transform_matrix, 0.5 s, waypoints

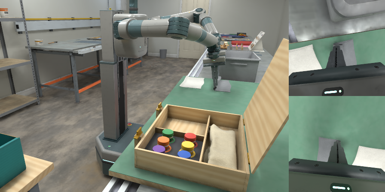R 670 -129 48, 18 0 -98, -98 0 -18, 2. L 671 126 48, 18 0 -98, 98 0 18, 2. Base. Camera 688 -1529 447, -32 88 -35, 94 34 1
right matrix: -0.002 -0.984 0.176 0.670 -1.000 0.003 0.002 -0.129 -0.002 -0.176 -0.984 0.048; gripper: 0.002
left matrix: -0.004 0.984 0.179 0.671 1.000 0.004 0.001 0.126 0.001 0.179 -0.984 0.048; gripper: 0.002
base: 0.000 0.000 0.000

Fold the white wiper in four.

right matrix: 0.000 -0.975 0.222 0.633 -1.000 0.001 0.002 -0.129 -0.002 -0.222 -0.975 0.022; gripper: 0.000
left matrix: -0.003 0.975 0.223 0.633 1.000 0.003 -0.001 0.126 -0.001 0.223 -0.975 0.022; gripper: 0.000
